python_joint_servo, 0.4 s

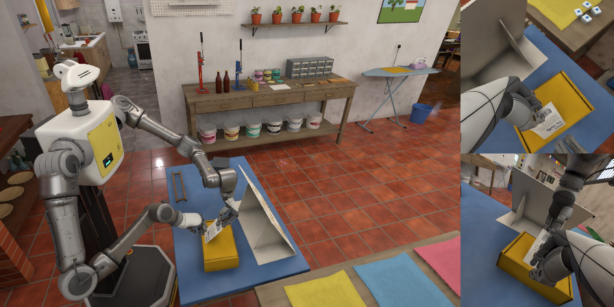R joints 11 39 -47 127 8 -66 51, 504 -133 902, 7 17 -98, 95 28 12, 6, tips 17 39 134, 25 61 136, 6 62 136, -11 62 131. L joints 59 9 -57 74 58 -89 79, 609 -114 929, -58 -25 -77, -78 -9 62, 0, tips 18 -44 134, 24 -57 135, 7 -55 135, -11 -53 132. Torso joints 833. Base. Camera 696 -909 1821, -4 84 -54, 100 5 0
right.servo_j([0.201, 0.684, -0.822, 2.221, 0.140, -1.146, 0.889])
right.gripper.move(0.006)
right.move_thumb(0.017, 0.039, 0.134)
right.move_index(0.025, 0.061, 0.136)
right.move_middle(0.006, 0.062, 0.136)
right.move_ring(-0.011, 0.062, 0.131)
left.servo_j([1.038, 0.152, -0.994, 1.292, 1.005, -1.548, 1.387])
left.gripper.move(0.000)
left.move_thumb(0.018, -0.044, 0.134)
left.move_index(0.024, -0.057, 0.135)
left.move_middle(0.007, -0.055, 0.135)
left.move_ring(-0.011, -0.053, 0.132)
torso.move(0.833)
base.move(0.000, 0.000, 0.000)

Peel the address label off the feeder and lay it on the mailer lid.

right.servo_j([0.200, 0.685, -0.821, 2.221, 0.141, -1.145, 0.888])
right.move_thumb(0.016, 0.039, 0.134)
right.move_index(0.025, 0.062, 0.135)
left.servo_j([1.041, 0.118, -1.002, 1.147, 1.013, -1.476, 1.299])
left.move_thumb(0.014, -0.054, 0.130)
left.move_index(0.023, -0.052, 0.133)
left.move_middle(0.006, -0.050, 0.133)
left.move_ring(-0.011, -0.052, 0.132)
